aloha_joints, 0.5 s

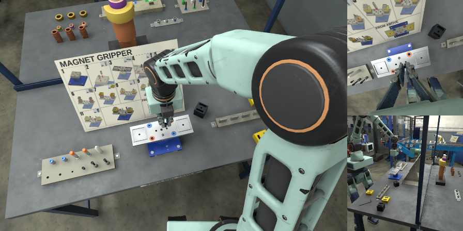R joints 0 24 30 117 -16 43 25, 408 178 150, -1 1 -100, 24 -97 -1, 8. Torso joints 430. Base. Camera 87 145 824, 46 1 -89, 1 -100 0
[0.008, 0.413, 0.521, 2.050, -0.282, 0.751, 0.440, 0.05, 0.430, 0.000, 0.000, 0.000]

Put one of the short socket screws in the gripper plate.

[-0.007, 0.432, 0.502, 2.059, -0.307, 0.724, 0.458, 0.00, 0.430, 0.000, 0.000, 0.000]
